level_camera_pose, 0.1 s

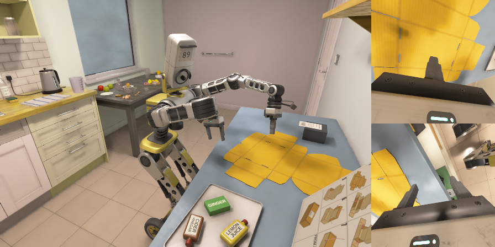R 164 544 987, 19 97 -17, -70 26 66, 80. L 436 468 904, -5 95 -31, -66 -26 -70, 0. Base. Camera 1434, -1 42 91, 100 2 0
R541636497519597483430526566080 L609617476495595469434474430000 B500500500

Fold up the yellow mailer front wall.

L617627476494593465431470434000
